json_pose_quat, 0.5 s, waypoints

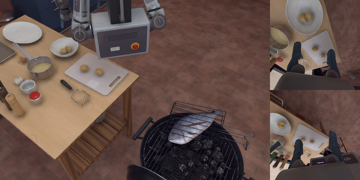R 308 46 1103, 0 0 -100, 0 -100 0, 72. L 273 293 1022, 0 0 -100, 0 -100 0, 72. Base. Camera -1090 150 1908, 63 -13 -76, -21 -98 0
{"right": {"position": [0.308, 0.046, 1.103], "rotation": [0.000, -1.000, 0.000, 0.000], "gripper": 0.072}, "left": {"position": [0.273, 0.293, 1.022], "rotation": [0.000, -1.000, 0.000, 0.000], "gripper": 0.072}, "base": [0.000, 0.000, 0.000]}

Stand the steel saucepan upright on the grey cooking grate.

{"left": {"position": [0.250, 0.464, 0.971], "rotation": [-0.024, -0.981, -0.184, 0.064], "gripper": 0.056}, "base": [0.000, 0.000, 0.002]}
